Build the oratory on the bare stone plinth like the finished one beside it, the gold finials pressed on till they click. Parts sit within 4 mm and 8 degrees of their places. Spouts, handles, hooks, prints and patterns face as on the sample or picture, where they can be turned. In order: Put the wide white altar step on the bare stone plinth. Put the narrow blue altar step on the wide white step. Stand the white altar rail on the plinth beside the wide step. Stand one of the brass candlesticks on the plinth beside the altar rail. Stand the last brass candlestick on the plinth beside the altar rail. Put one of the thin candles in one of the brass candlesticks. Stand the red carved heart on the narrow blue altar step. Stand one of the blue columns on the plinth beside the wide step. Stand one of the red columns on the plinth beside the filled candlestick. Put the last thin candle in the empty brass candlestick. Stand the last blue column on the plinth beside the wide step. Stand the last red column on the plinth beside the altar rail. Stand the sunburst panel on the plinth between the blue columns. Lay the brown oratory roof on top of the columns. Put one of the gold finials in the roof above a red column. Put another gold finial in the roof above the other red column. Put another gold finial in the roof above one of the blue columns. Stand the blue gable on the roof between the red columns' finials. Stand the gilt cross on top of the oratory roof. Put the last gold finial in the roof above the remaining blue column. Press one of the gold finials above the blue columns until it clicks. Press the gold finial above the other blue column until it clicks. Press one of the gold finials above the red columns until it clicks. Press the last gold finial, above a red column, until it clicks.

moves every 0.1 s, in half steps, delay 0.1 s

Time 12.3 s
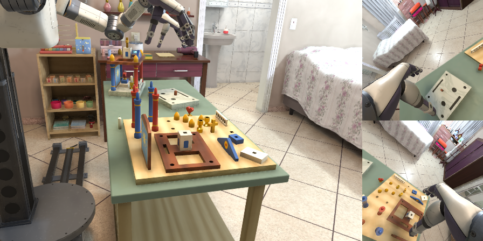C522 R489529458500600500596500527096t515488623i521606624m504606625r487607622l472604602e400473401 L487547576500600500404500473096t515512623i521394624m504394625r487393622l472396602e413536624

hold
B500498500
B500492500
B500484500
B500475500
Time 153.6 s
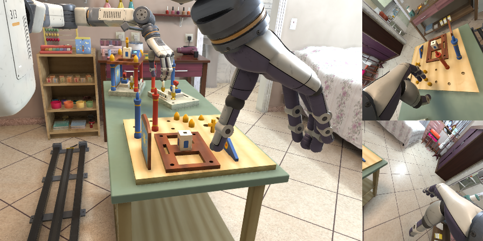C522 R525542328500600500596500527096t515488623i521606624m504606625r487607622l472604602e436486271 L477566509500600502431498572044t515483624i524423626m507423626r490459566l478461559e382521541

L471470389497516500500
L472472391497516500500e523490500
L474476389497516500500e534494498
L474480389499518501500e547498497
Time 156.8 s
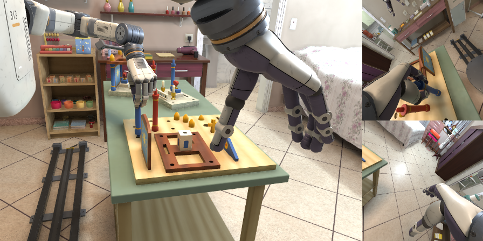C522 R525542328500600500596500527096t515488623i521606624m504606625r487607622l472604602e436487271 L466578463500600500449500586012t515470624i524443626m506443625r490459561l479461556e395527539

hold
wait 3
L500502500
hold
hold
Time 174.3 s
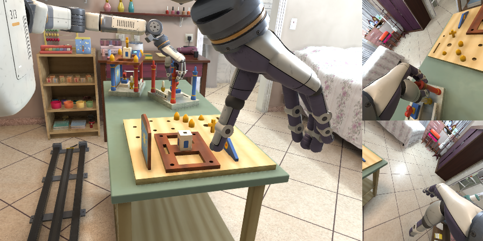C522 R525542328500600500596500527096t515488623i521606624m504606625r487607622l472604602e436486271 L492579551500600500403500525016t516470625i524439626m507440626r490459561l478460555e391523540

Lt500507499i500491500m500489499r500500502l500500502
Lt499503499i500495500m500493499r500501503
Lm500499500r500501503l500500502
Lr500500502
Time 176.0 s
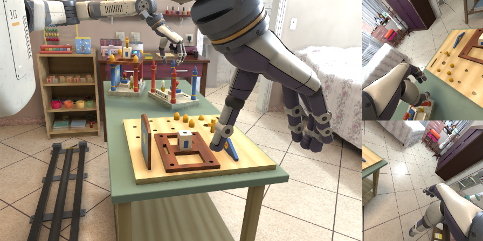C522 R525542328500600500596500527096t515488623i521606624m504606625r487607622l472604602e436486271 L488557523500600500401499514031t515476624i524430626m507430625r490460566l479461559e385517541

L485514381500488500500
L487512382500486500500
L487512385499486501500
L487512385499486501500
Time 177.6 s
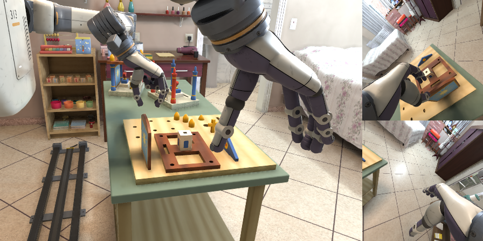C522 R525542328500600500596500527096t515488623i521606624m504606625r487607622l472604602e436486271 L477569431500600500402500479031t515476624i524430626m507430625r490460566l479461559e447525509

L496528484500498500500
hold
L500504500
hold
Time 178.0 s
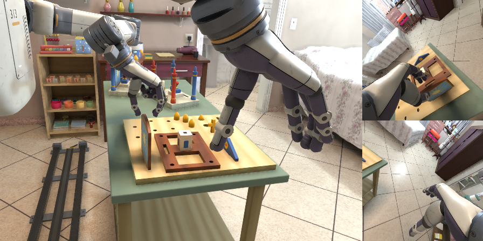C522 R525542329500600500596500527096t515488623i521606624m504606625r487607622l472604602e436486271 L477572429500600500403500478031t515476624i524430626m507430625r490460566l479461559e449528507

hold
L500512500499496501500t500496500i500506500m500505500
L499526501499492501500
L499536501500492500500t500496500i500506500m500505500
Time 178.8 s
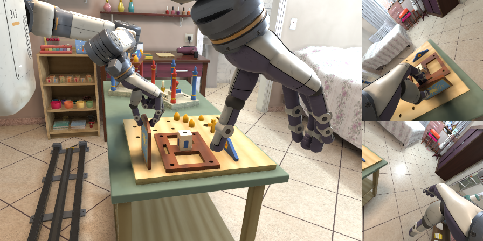C522 R525542328500600500596500527096t515488623i521606624m504606625r487607622l472604602e436486271 L477580429499600500404499473015t515470624i524441626m507439626r490460566l479461559e449533506

Lt500496500i500506500m500506500
Lt500493500i500506500m500506500
Lt500493499m500506499
Lt500496499i499503499m500501499
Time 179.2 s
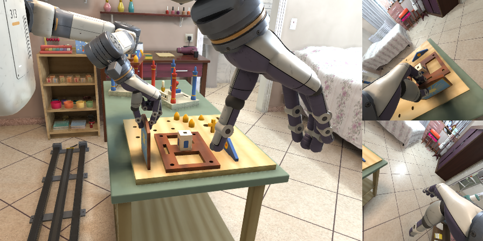C522 R525542328500600500596500527096t515488623i521606624m504606625r487607622l472604602e436486271 L477581429500600500404499473005t515467625i525446627m507446626r490460566l479461559e448534506

L501498499t501493497i498505498m499502498r500500498l500500498
L503496500i498504498r500500497
L503488500t501491498i499506498m499504499l500500497
L501480501r500500497e504482501
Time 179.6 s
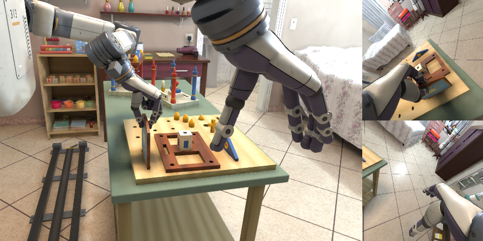C522 R525542328500600500596500527096t515488623i521606624m504606625r487607622l472604602e436486271 L477580429499600500404499473005t515466624i524447626m506446625r490460564l479461557e448533506

L500480500r500500497l500500498
hold
L500496500m500504498r500499498l500499498
hold
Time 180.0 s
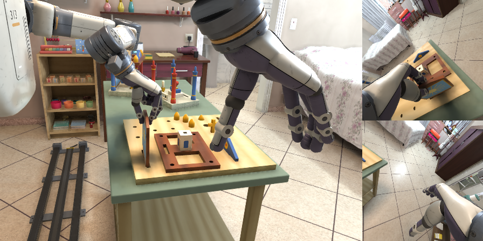C522 R525542328500600500596500527096t515488623i521606624m504606625r487607622l472604602e436486271 L477578429500600500404499473004t515466625i525448626m506446626r490460561l479460555e449531506

hold
L500486500r499499499
L501470504
L505452523
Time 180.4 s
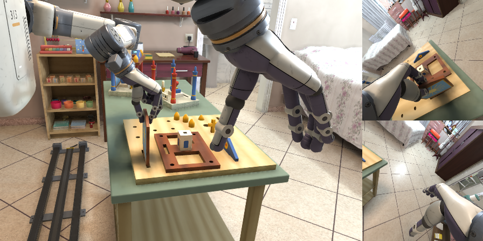C522 R525542328500600500596500527096t515488623i521606624m504606625r487607622l472604602e436486271 L477575429500600500404499473004t515466625i525448626m506446626r490459560l478460554e449530506

L509442547500498500500
L513442574500496500500
L514448592500494500500e434460575
L516454606500492500500
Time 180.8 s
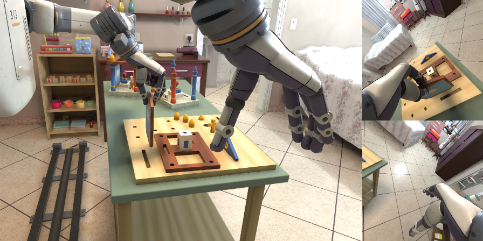C522 R525542328500600500596500527096t515488623i521606624m504606625r487607622l472604602e436487271 L479564443500600500404499470004t515466625i525448626m506446626r490459559l478460554e440523517

L518458608500492500500
L518462608500494500500
L518462608501494499500
L518464608501494499500
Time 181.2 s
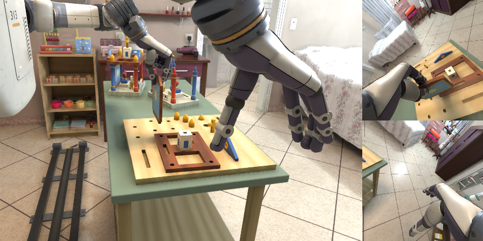C522 R525542328500600500596500527096t515488623i521606624m504606625r487607622l472604602e436487271 L483556464500600500406500466004t515466625i525448626m506446626r490459559l478460554e422519530

L519464609500492500500e419478540
L518464611500492500500
L518464608500494500500
L518466608500494500500
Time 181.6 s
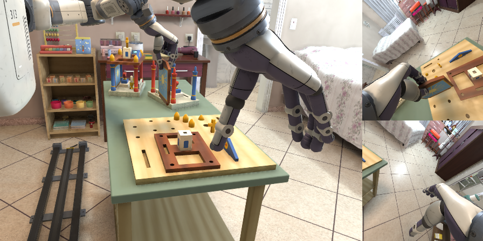C522 R525542328500600500596500527096t515488623i521606624m504606625r487607622l472604602e436486271 L486549486500600500408500462004t515466625i525448626m506446626r490459559l478460554e407515537

L518464608500494500500
L518464608501492499500
L518464611501492499500
L518464611501494499500
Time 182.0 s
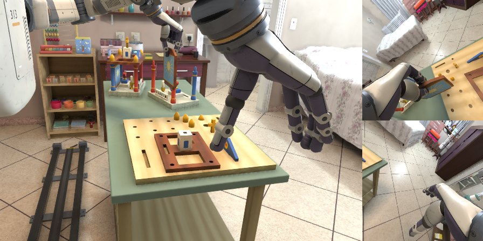C522 R525542328500600500596500527096t515488623i521606624m504606625r487607622l472604602e436486271 L490542508500600500410500457004t515466625i525448626m506446626r490459559l478460554e398514539

L518464608500494500500
L518464608500494500500e487486501
L518464608500492500500
L518464608501492499500
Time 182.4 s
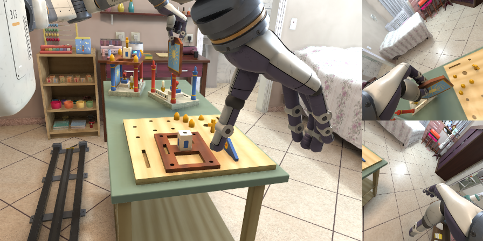C522 R525542328500600500596500527096t515488623i521606624m504606625r487607622l472604602e436486271 L493536527500600499411499454004t515466625i525448626m506446626r490459559l478460554e395513540

L518464608501494499500
L519464609501494499500
L519464609501494499500
L518464608501492499500
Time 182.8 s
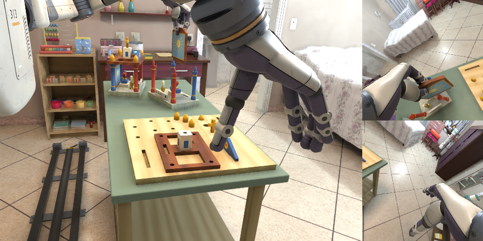C522 R525542328500600500596500527096t515488623i521606624m504606625r487607622l472604602e436486271 L497529549500600499413500450004t515466625i525448626m506446626r490459559l478460554e397511539

L518464608500492500500
L519472609501492501500t502491497i498506498e550476483
L519486609503494500500e554474481
L517516601503494500500
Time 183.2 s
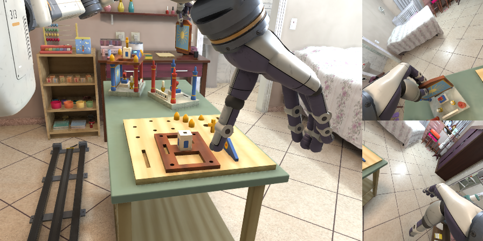C522 R525542328500600500596500527096t515488623i521606624m504606625r487607622l472604602e436486271 L501523574500600499416499445004t515466625i524448626m506446626r490459559l478460554e409506536

L515548588501494499500
L510584557
L507604527
L501616507
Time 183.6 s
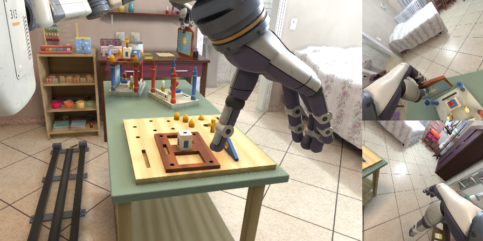C522 R525542328500600500596500527096t515488623i521606624m504606625r487607622l472604602e436486271 L503534586500600499418499443004t515466625i524448626m506446626r490459559l478460554e415508534

L499616501
L500614497e481542510
L501612499e484538504
L501600499e493536501
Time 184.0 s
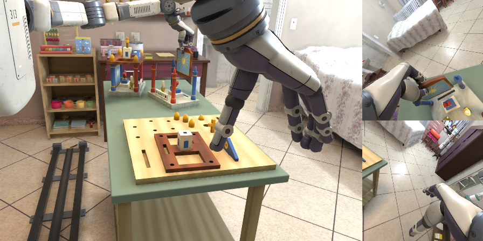C522 R525542329500600500596500527096t515488623i521606624m504606625r487607622l472604602e436486271 L503560587500600500418500443004t515466625i524448626m506446626r490459559l478460554e410520536

L500586500e496534499
L499564499e500524500
L499546499e499516499
L499524499e500508500
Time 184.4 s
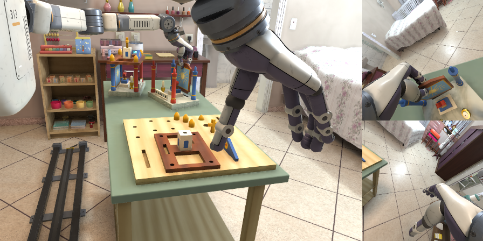C522 R525542329500600500596500527096t515488623i521606624m504606625r487607622l472604602e436486271 L503574587500600500418500443004t515466625i524448626m506446626r490459559l478460554e409525536

L500508500
hold
hold
L500500500500494500500
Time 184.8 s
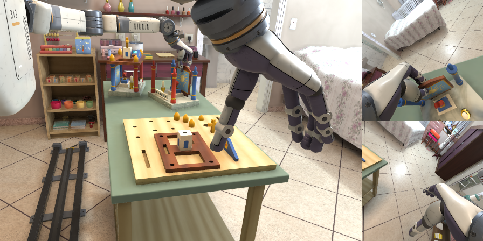C522 R525542328500600500596500527096t515488623i521606624m504606625r487607622l472604602e436486271 L503575587500600500418500443004t515466625i524448626m506446626r490459559l478460554e409526536

L501500501500488500500
L501500501500488500500
hold
L500502500
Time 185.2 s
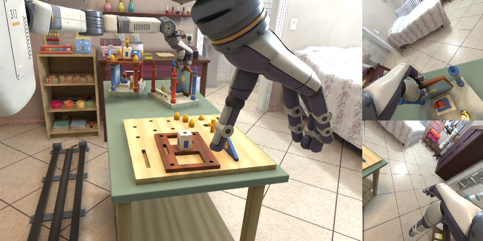C522 R525542328500600500596500527096t515488623i521606624m504606625r487607622l472604602e436486271 L503576587500600500422500438004t515466625i524448626m506446626r490459559l478460554e409525536

L500504500
L500506500
L500506500
L500506500
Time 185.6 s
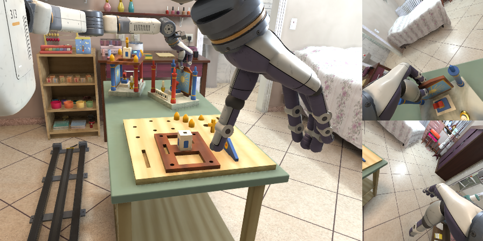C522 R525542328500600500596500527096t515488623i521606624m504606625r487607622l472604602e436486271 L503577587500600500422500438004t515466625i524448626m506446626r490459559l478460554e410526535

L500506500
L499504499
hold
L500500500500498500500
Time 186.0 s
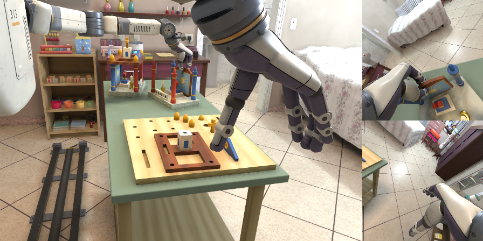C522 R525542328500600500596500527096t515488623i521606624m504606625r487607622l472604602e436486271 L503578587500600500422500438004t515466625i524448626m506446626r490459559l478460554e410526535

hold
hold
hold
L499506499
L497510497
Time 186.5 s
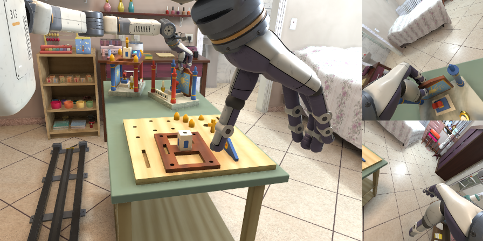C522 R525542328500600500596500527096t515488623i521606624m504606625r487607622l472604602e436486271 L503578587500600500422500437004t515466625i524448626m506446626r490459559l478460554e410526535

L497510497
hold
hold
Lt501495499i499503499m500502499
Lt500499500i500499500m500501500
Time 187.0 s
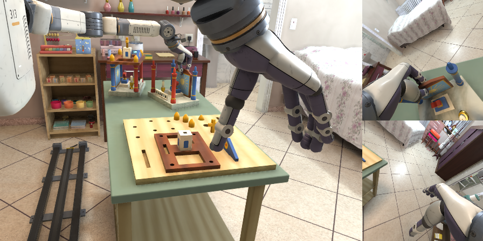C522 R525542328500600500596500527096t515488623i521606624m504606625r487607622l472604602e436486271 L502579586500600500422500437005t515467625i524448626m506446626r490459559l478460554e409527536

Lt500502500i500498500m500498500
Lt500504500i500495500m500495500
Lt500510499i500486499m500487499r500500502l500500501
Lt500520499i500479500m500479499l501501503
Lt500521500i500478500m500476500l501501504
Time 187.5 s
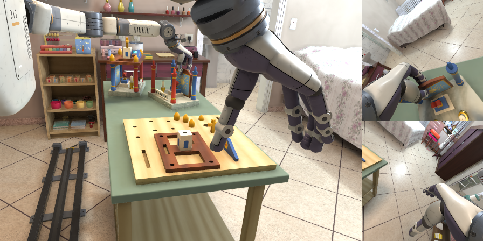C522 R525542328500600500596500527096t515488623i521606624m504606625r487607622l472604602e436486271 L502579586500600500422500437014t515471625i524442626m506441625r490459560l478460554e409527535

Lt500513500i499482500r500500502l501501504
Lr500500502l500500502
Lr500500502l500500502
Lr500500502
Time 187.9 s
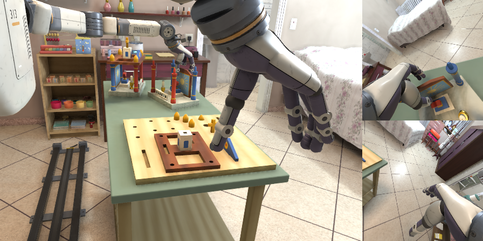C522 R525542328500600500596500527096t515488623i521606624m504606625r487607622l472604602e436486271 L502579586500600500422500437057t514490624i523417626m506417625r490459563l479461559e409527535

hold
hold
L500498500r500501501
L500490500
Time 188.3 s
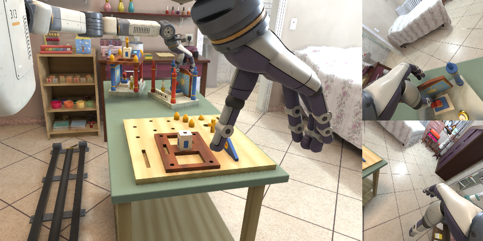C522 R525542328500600500596500527096t515488623i521606624m504606625r487607622l472604602e436486271 L502579586500600500422500437058t514490624i523417626m506417625r490459565l478461560e409527535

L501474501r500501501
L500452500
L500428494
L499416476500502500500
